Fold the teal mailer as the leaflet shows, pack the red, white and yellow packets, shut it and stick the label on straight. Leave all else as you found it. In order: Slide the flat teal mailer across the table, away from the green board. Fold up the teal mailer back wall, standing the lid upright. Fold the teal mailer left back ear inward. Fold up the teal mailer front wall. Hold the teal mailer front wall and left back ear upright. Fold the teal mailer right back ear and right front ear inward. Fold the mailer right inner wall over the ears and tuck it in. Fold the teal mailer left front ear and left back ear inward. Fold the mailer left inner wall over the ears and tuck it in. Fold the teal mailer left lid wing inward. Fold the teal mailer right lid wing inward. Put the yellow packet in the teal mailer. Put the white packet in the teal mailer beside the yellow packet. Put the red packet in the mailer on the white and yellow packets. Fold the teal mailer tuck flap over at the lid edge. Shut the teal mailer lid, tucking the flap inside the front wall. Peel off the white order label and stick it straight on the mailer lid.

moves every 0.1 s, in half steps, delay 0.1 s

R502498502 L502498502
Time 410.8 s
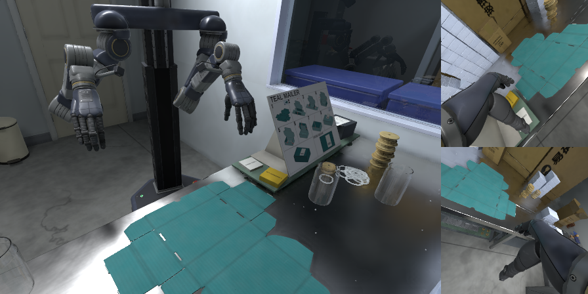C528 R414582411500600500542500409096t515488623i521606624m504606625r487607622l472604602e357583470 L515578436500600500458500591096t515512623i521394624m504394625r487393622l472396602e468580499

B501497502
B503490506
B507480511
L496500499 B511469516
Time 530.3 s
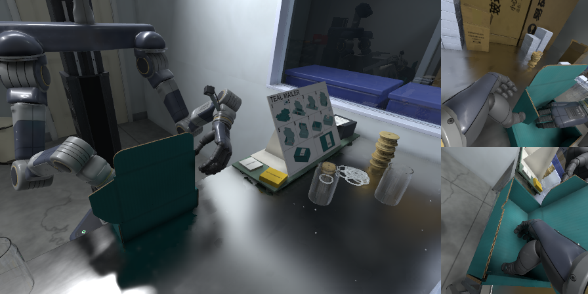C528 R445625379507599486590500543076t516502624i521596625m504592625r487593621l473591608e361612402 L490589394434561457445499584050t515490624i521423625m504427625r488426622l472424610e471606485

L541500529500506500500t500492501
L536502526500506500500
L520502514t500496500
L505500503
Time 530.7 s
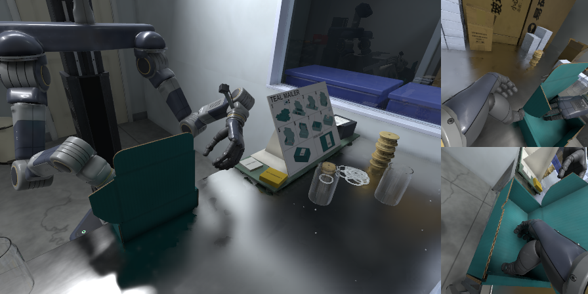C528 R445625379507599486590500543076t516502624i521596625m504592625r487593621l473591608e361612402 L499589401432561460449498586043t515483625i520425625m504425625r488424621l473422609e476604487

L498500498
hold
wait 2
R500502502500500500500t499509501i500490501m500495500r500492500l500495501 L479502520502512490500t500509500i501491500m500491500r500491500l500492500
R502476513498500500500t500521500i500484501m500492500 L463502543504522480500t500517500i501483500m500482500r500484501l500487499
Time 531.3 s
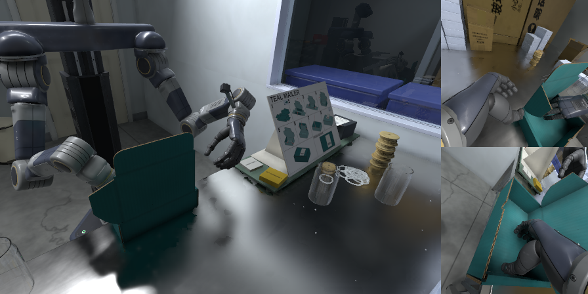C528 R445625379507599486590500543076t516502624i521596625m504592625r487593621l473591608e361612402 L499589401432561460449498586041t515481624i520425625m504425625r488424621l473422609e476604487

R499446526489500494500t501532496i500478500m500490499 L457498552505524476500r500485500l500489499
R491428535478498489500t502532493i500480498m500488498r500495500l499499499 L452496555505526475500t500509500i500492500
R480430529476498489500t499490500i500501500m500497500l499500499 L452498553505526476500
R483458511487500493500l500498499 L471500533503516486500l500499500
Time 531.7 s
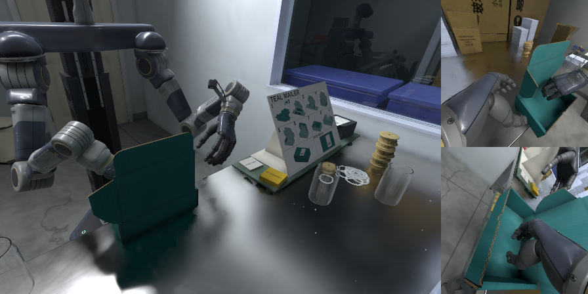C528 R445615383511597477590500543028t517534621i521573625m504580624r487584621l474582611e362612402 L490590412438574475465502594075t515497624i521408625m504408625r488408622l472408608e475606491

R494488501496500497500l499503498 Ll500498500
Rl498504498 Ll500498499
Rl498505498
Rl499504498 L498498502
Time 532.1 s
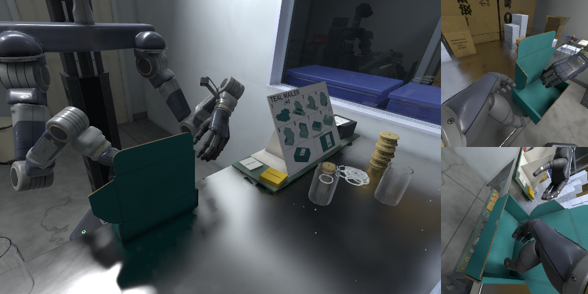C528 R443610384514595472590500544052t515513624i521580625m504581625r487582621l474579612e361612402 L487590416441578480471503596076t515499624i521407625m504407625r488407621l473408608e474606492

R498498502l499504498
R495488503496500497500l499504498 L492498509501504496500
R489474504493500496500l499504498 L483498521504508493500
R478470496503506496500l499504498 L473496531503514484500
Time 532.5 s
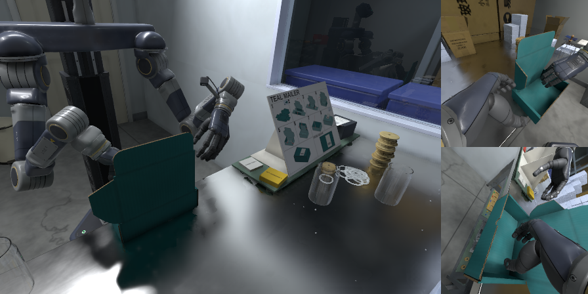C528 R443609384515594471590499544053t515513624i521581625m504581625r487582621l474580611e361612402 L486590416441579481473503596076t515499624i521407625m504407625r488407621l473409609e474606492

R470474479517510497500l499504498 L462498535502520478500e503500513
R463480470525512497500l499504498 L460498524501522474500e510496518
R460486465531514498500 L465498509498520471500e512494511
R461488463533514499500l499503498 L471496500496518469500
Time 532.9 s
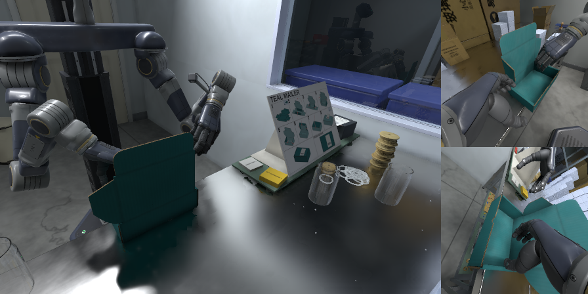C528 R437603381516596479593493537053t515513624i521581625m504581625r487582621l474580611e360611400 L480590423452587490486504599076t515499624i521407625m504407625r488407621l473410609e475606495

R459486463533516499500l499503498 L472496496496516469500
R458486465533516499500l499503498 L473498494496516471500
R460488467533514499500l499504498 L475498495494518470500
R462488468531514498500l499504498 L475496493494518470500
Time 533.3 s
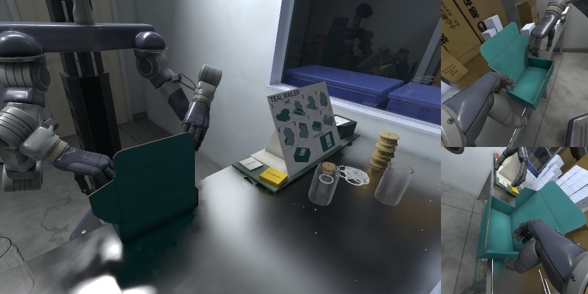C528 R428600373516599503596484523053t515513624i521581625m504581625r487582621l474580611e358610397 L475590422473596492501508600076t515499624i521407625m504407625r488407621l473410609e476605494

R461490470531516498500l499504498e482492488 L473498492496516469500
R463492472533516499500e472490486 L473500492496516469500
R465492472533514499500e470488486 L475500491496516471500
R471492472531516498500l499503498e473488484 L476500489496516471500
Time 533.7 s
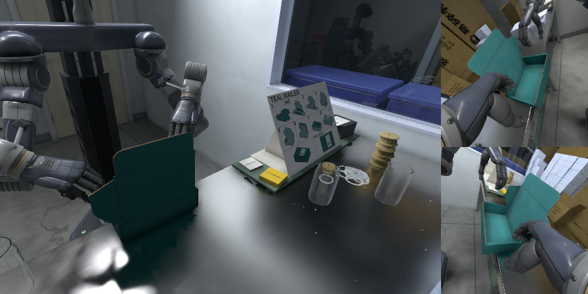C528 R420598367519595525597479507053t515513624i521581625m504581625r487582621l474580611e354608394 L470590420496600491516509598076t515499624i521407625m504407625r488407621l473410609e477604493

R479494471528518502500l499503498e479490485 L474502487496516471500
R490496467525522505500l499503498 L475504483496518471500
R501496464523524507500l499504498 L476504479496518471500
R510496463521524508500 L478514469499518477500
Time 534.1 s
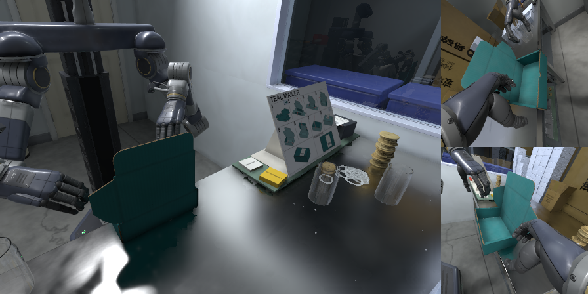C528 R416597360523587543597481488053t515513624i521581625m504581625r487582621l474580611e350605391 L465590416518598488531506595076t515499624i521407625m504407625r488407621l473410609e478603490

R514496462518524510500 L479528455501520484500
R516496460516524510500 L482544439503522495500
R519496459516522510500 L485558432504522503500
R530498453519520506500 L494574442505518507500
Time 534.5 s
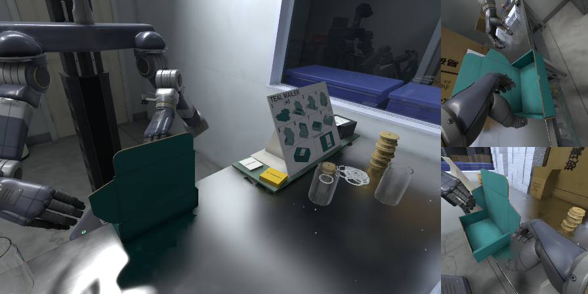C528 R419596351525582552594491468053t515513624i521581625m504581625r487582621l474580611e351602386 L461596406528595485546501589076t515499624i521407625m504407625r488407621l473410609e478602486

R543496448520518502500 L505586456505512507500
R560498449521514498500 L515590477504506509500
R577502455522510492500 L522584494504502509500
R590508482522502490500 L518564502
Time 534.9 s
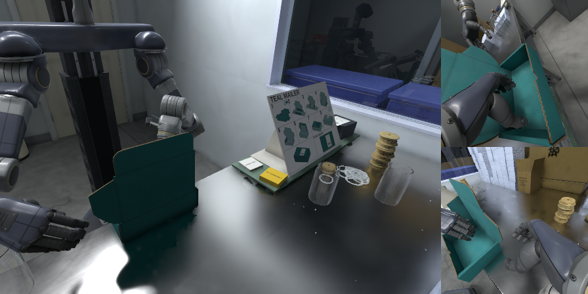C528 R429595340531573561590500456053t515513624i521581625m504581625r487582621l474580611e357595379 L462615395521597487554499584076t515499624i521407625m504407625r488407621l473410609e474605487

R593514515520494492500 L507540504
R565510522513494495500 L501528504
R524504511 L501526504
R501500504 L501524504
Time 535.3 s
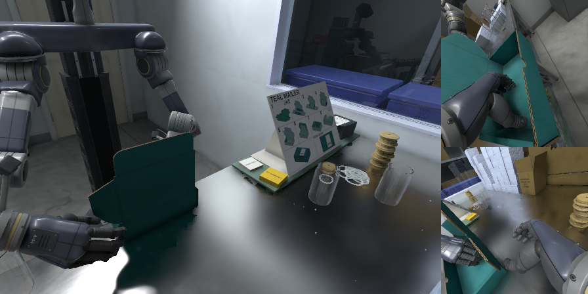C528 R447597340533561572590502457053t515513624i521581625m504581625r487582621l474580611e368589377 L464625395519597487555501584076t515499624i521408625m504407625r488407621l473410609e470609491

L502524502
hold
hold
R487500514498506500500 Li502500501
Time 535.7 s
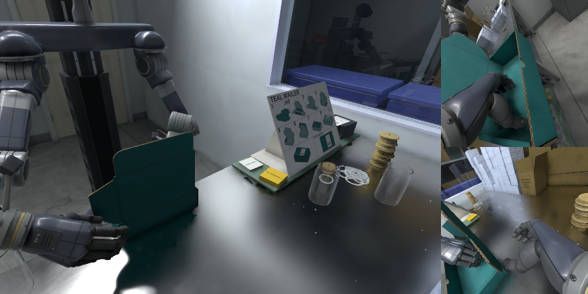C528 R447597341533561572590501457053t515513624i521581625m504581625r487582621l474580611e368589377 L464625395519597486554502584077t514499624i520408625m504407625r488407621l473410609e469609491

R470498528498516500500e461550533 L504524503t502499500
R464498535500520500500
R467496540500522500500
R475494544500524500500 Lt502499501
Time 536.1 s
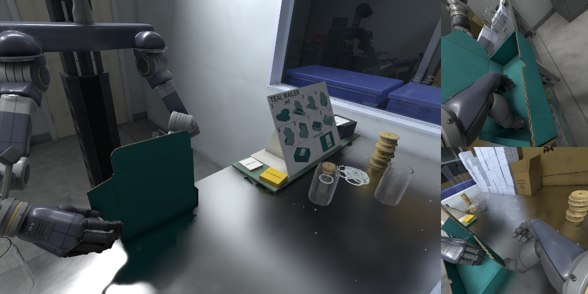C528 R442597345540561568586501448052t514514624i521581625m504581625r487582621l474580611e362598383 L464625395519597485555502584077t514499624i520408625m504407625r488407621l473410609e469609491

R484490546500526500500t502497501
R501486545502526500500t503495501
R513482544502524500500
R528478534500516500500t504495501 Li502499500
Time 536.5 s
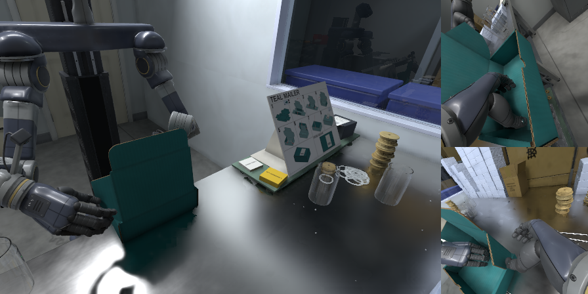C528 R438595354553561558573501432050t513515624i521581625m504581625r487582621l474580611e357608395 L464625395519597486555502584077t515499625i521408626m504407625r488407621l473410609e469609491

R536476524500510500500t504495501
R542478513500506502500t504497500 Lt502498500
R544480505t504499500
R528488502500502500500
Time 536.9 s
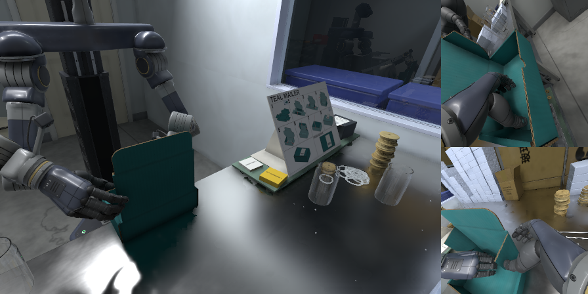C528 R445590359558562553567501425056t514510625i521581625m504581625r487582621l474580611e359609397 L464625395519597486554502584076t515499625i521408625m504407625r488407621l473410609e469609491

Rt504502500
hold
Rt504503500
R502500502t502500500i500496500m500496500r500496500l499506498 Li502500501
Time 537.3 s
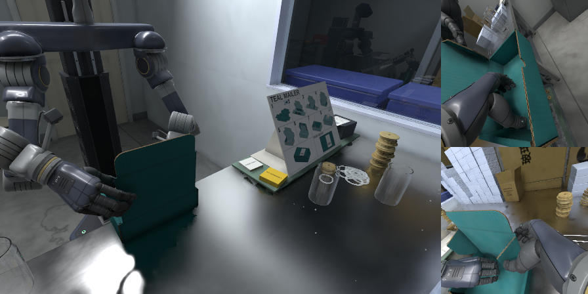C528 R449589359559562552566501425056t515510624i521581625m504581625r487582621l474581611e361608396 L464625395519597486554502584076t515499624i521408625m504407625r488407621l473410609e469609491

R504502503t501500500i500495500m500495500r500495500l499505498
R505502505t499500500i500495500r500495500l499505498
R507502507i500495500m500496500r500495500
R507502507i500495500m500496500r500495500 Lt502498501
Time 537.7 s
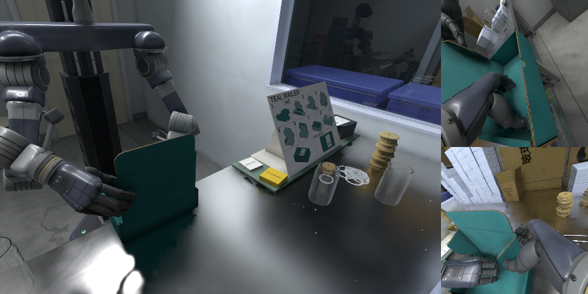C528 R449589360559562552566501425051t515510624i521576625m504576625r487577621l474582611e361609396 L464625395519597485554502584076t515499624i521408626m504407625r488407621l473410609e469609491

R505502507t501500500i500495500m500496500r500495500l499504498
R505502507i500495500m500496500r500495500l499508498
R505502507i500495500m500496500r500495500 Lt501499500i501498500m500501500
R505502507i500495500m500496500r500495500 Lt501494500i500501500m500502500
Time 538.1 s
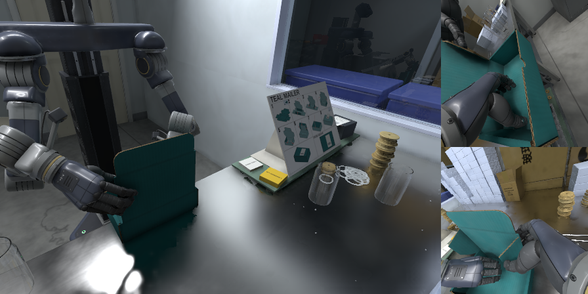C528 R450589361559562552566501425046t513510624i521570625m504571625r487571622l473584611e361609397 L464625395519597486554502584076t515499625i521408626m504407625r488407621l473410609e469609491

R505502507i500495500m500496500r500495500 Lt501488500i500504500m500503500
R505502507i500495500m500496500r500495500 Lt501484500i500506500m500504500
Ri500495500m500496500r500495500 Lt501488500m500502500
Rm500496500r500495500 Lt501492500i500505500m500499500
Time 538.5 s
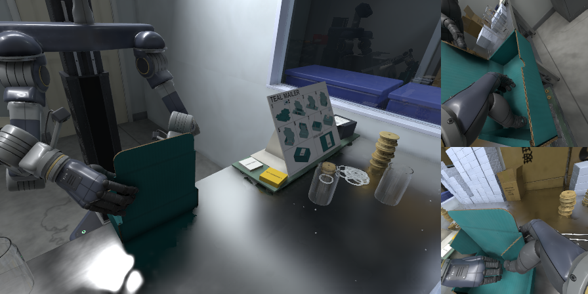C528 R450589363559562552566501425040t513510624i521564626m504566625r487565622l472590609e361609398 L464625396519597486554502584074t514497624i520407625m504410625r488407621l473409609e469609491

Ri500500499m500496500r500495500 Lt502496500
Rm500496500r500495500 Lt502499501i501503501
Ri500501500m500496500r500499500 Lt502501501i501502501m500499500
Ri500501500m500495500r500500499 Li501501501
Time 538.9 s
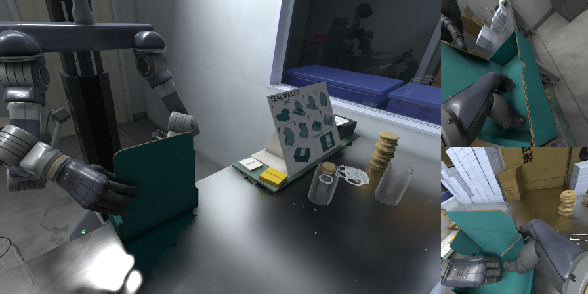C528 R451590363559562552566501425038t513509624i521562625m504561625r487560622l472590609e361610398 L464625395519597486555502584071t513494624i520408625m504410625r488407621l473409609e469609491

Rt502509500i500499500m500500499r500498499 Lt502502500m500499500
Rt502517499i500495499m500499499 Li501500500
Rt503524497i500491497m500497498 Lt502503500m500499500
R502500500t502519497i500492497m500494497r501496499
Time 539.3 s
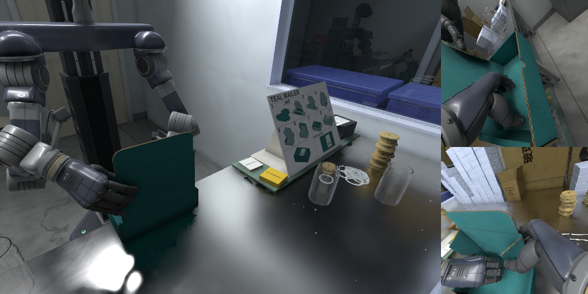C528 R451590363559562552566501425032t514514624i521561625m504561625r487560622l472590609e361610398 L464625395519597486555502584071t513495624i520409625m504409625r488407621l473409609e469609491

Rt501515497i500489497m500489497r501495498
Rt500510498
Rt499509498i499491498m500492498r500497499
R498496500t499503500i499495500m500494499r499502501
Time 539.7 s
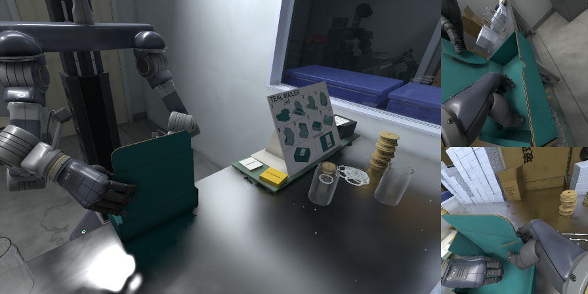C528 R451590363559562552566501425008t516530622i521553623m504553624r488555620l472590609e361610398 L464625395519597486555501584071t513495624i520408625m504408625r488407621l473409608e469609491

Rt499503499i500495499m501494498
Rt499505499i500494498m501494498r500501501
Rt499504499i500496498
Rt499506498i499496498
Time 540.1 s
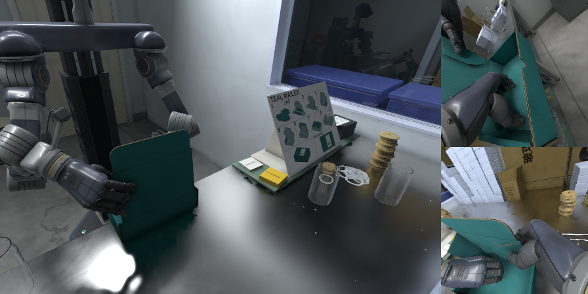C528 R451589363559562552566501425005t514530623i521550623m505550624r488556621l472590609e361610398 L464625395519597486555501584071t513494624i520408625m504408625r488407621l473409608e469609491

R498498502t500503499i500498499m500498498
R494498501t501500500i501500500m500501500r500501500
R490500498t500499500i501502500m500502500r500502500l500501499
R489500496t500497500i500503500m500502500r500504500l500503499
R488500489t500497500i500503500m500503500r500504500
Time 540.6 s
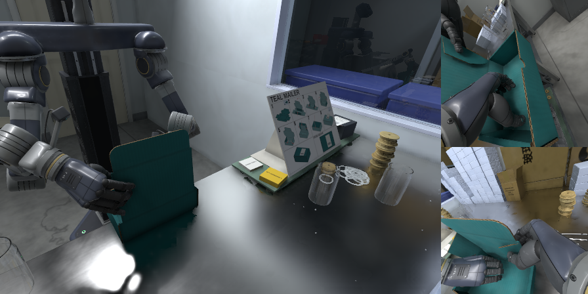C528 R450589363559562552566501425009t514528623i522552624m505553625r488557621l472590609e361610398 L464625395519597486555501584071t513494624i520408625m504408625r488407621l473409608e469609491

R488498477t500493500i500512500m500511499r500509500l500508497
R478498467502496500500t501486501i500517501m500518500r500514500 L504524503504500501500
R459498463500492500500t501484501i499522501m500516500r500513500l500506497
R448500463500492500500t501490501i499512501m500511501r499509500l500502499
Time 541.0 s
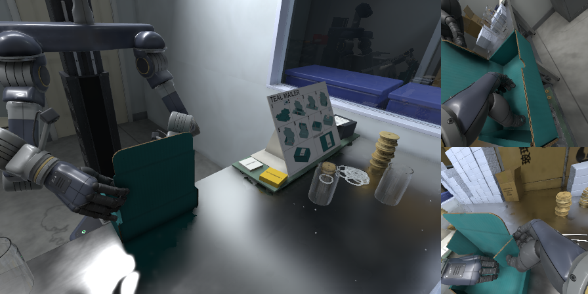C528 R446589358558561553567501426030t514519624i522564624m504565625r488567621l472596606e360608396 L464625395519597486555501584071t513495624i520409625m504408625r488407621l473409608e469609491

R452500464500492500500t500501500i500504500m500504500l500499500e480486478
R460500465500492500500t500507500l500498501
R462500468500494500500t500508500i500499500l500497501
R472500478l500497501
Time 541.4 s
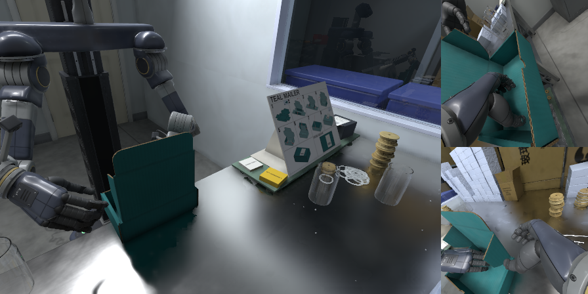C528 R435589350555561557571501430047t515513624i521576625m504575625r487576621l473594607e356606391 L463625395519597486555501584072t513495624i520409625m504408625r488407621l473409608e469609491

R487500491l500495502
Rl500495501
Rl500495501 L505524505
Rl500495500
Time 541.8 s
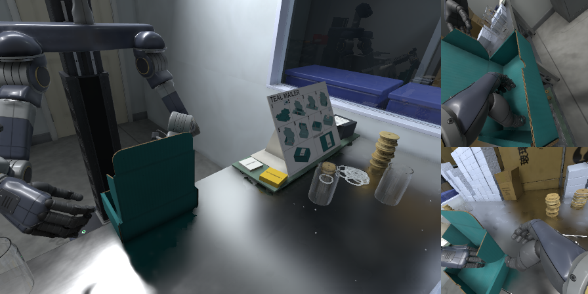C528 R431589347554561557572501431042t515518624i521576625m504575625r487576621l472589609e355605390 L463625395519597486555502584072t513495624i520409625m504408625r488407621l473409608e470609491

Rl500494500
Rl499496500
R504502501l500495500
Rl500496500
hold
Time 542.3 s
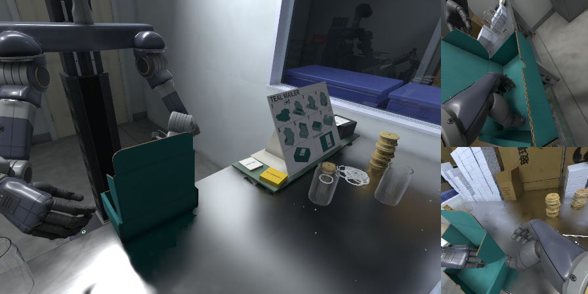C528 R432589347554561557572501431042t515518624i521575625m504575625r487576621l472580609e355605390 L463625395519597486555501584071t513495624i520409625m504408625r488407621l473409608e470609491

hold
L502506500t502503500i501499500m500499500
L497488493t502504500i501498500m500498500r500499500l499496499
L492484480t501504500i501497500m500498500r500498500l499495498
L489486473t500503500m500498500
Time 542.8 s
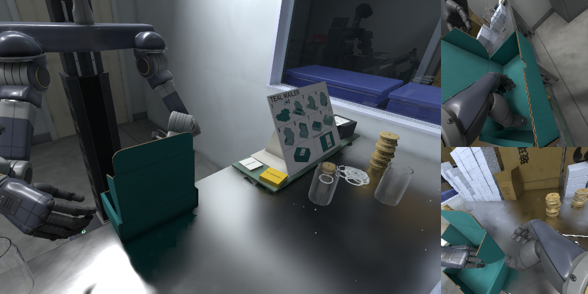C528 R432589347554561557572501431042t515518624i521575625m504575625r487576621l472578609e355605390 L464624394519597488555500584075t515498625i521408625m504407625r488407621l473408608e470608489

L500492469t500502500
R499498504 L515498468
L525500466
L530498465l500502501
